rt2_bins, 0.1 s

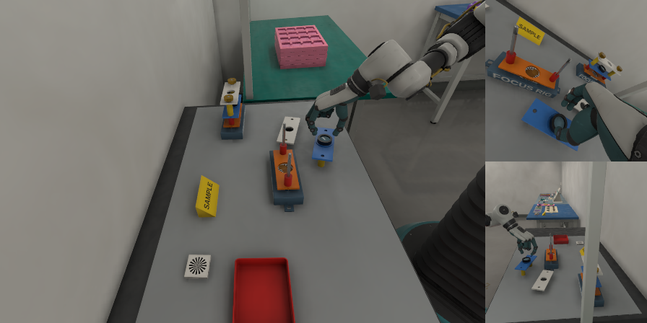R 386 -473 101, 1 0 -100, 60 -80 0, 40, tips 15 19 124, 24 74 125, 6 74 125, -10 40 66, -21 39 59. Base. Camera 898 -111 538, -39 -63 -67, -81 58 -7

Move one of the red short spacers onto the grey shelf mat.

0 143 132 137 128 128 133 166 128 128 128 128 128 128 128 128 128 128 128 128 128 128 128 128 128 128
